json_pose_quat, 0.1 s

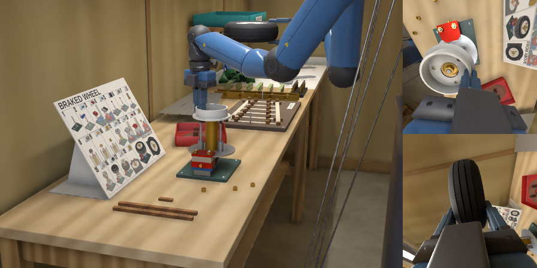R 334 -492 401, 100 5 0, 0 0 -100, 68. L 518 -75 191, 0 0 -100, 88 -48 0, 5. Camera 179 1456 556, 21 -94 -28, -98 -21 -1
{"right": {"position": [0.334, -0.492, 0.401], "rotation": [0.512, -0.514, 0.487, -0.487], "gripper": 0.068}, "left": {"position": [0.518, -0.075, 0.191], "rotation": [0.001, -0.859, -0.512, 0.000], "gripper": 0.005}}

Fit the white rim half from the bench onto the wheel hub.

{"right": {"position": [0.334, -0.492, 0.404], "rotation": [0.518, -0.507, 0.480, -0.494], "gripper": 0.058}, "left": {"position": [0.518, -0.074, 0.183], "rotation": [-0.002, -0.859, -0.512, -0.001], "gripper": 0.000}}
